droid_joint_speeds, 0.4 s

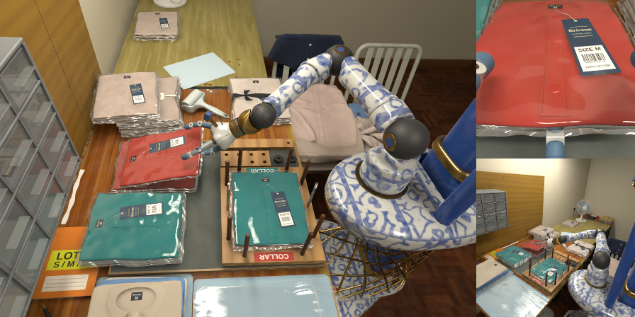R joints 80 81 79 120 37 -44 13, 630 -166 107, 83 -6 -56, -34 -85 -41, 93, tips 0 -68 150, 68 39 147, -15 8 148. Torso joints 499. Base. Camera 609 549 856, -12 -66 -74, -99 11 5

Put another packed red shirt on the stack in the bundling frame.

[0.00, 0.00, 0.00, 0.00, 0.00, 0.00, 0.00, 0.63, 0.000, 0.039, -0.008, -0.045, -0.026, 0.002, 0.013, -0.006, -0.012, 0.000, 0.000, 0.000, 0.000]
